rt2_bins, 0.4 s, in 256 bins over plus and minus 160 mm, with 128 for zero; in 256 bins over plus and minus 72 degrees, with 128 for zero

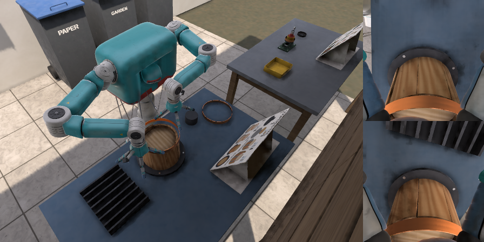R 397 -404 168, 0 -6 -100, -81 59 -4, 126, tips 0 -105 99, 103 0 101, 0 104 100, -105 0 100. L 349 -101 169, 0 5 -100, 58 81 4, 126, tips 0 105 99, 104 0 100, 0 -105 99, -105 0 99. Base. Camera 871 -709 1067, -40 51 -76, 78 62 1

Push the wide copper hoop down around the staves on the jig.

0 127 126 96 128 128 128 0 128 128 128 128 128 128 128 128 128 128 128 128 128 127 96 128 128 128 0 128 128 128 128 128 128 128 128 128 128 128 128 128 128 128
